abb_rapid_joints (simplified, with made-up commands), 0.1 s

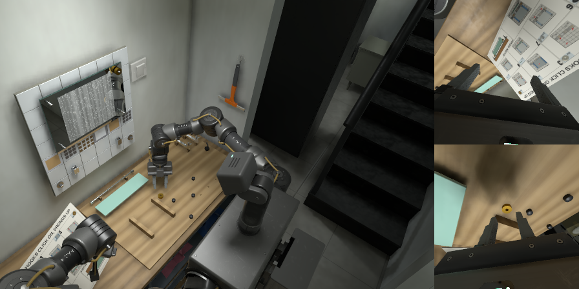R joints 92 26 -116 75 -63 26 9, 559 -221 76, -21 23 -95, -75 -67 0, 40. L joints 127 40 -121 139 -61 -11 -53, 467 239 267, 41 -11 -90, 78 55 29, 110. Torso joints 757. Base. Camera -57 506 1315, 31 -64 -70, -84 -54 12
T_ROB_R: MoveAbsJ [91.8,26.0,-115.7,75.0,-63.3,25.8,9.4], v10, fine, tool0;
T_ROB_R: g_MoveTo 40.3;
T_ROB_L: MoveAbsJ [127.1,40.3,-120.8,138.9,-61.2,-10.6,-53.4], v10, fine, tool0;
T_ROB_L: g_MoveTo 110.0;
Set_torso [756.7];
Set_base [0.0,0.0,0.0];

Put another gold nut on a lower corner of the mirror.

T_ROB_R: MoveAbsJ [91.5,25.9,-116.2,75.1,-62.4,25.5,9.7], v20, fine, tool0;
T_ROB_L: MoveAbsJ [127.2,40.3,-120.8,138.9,-61.2,-10.6,-53.4], v10, fine, tool0;
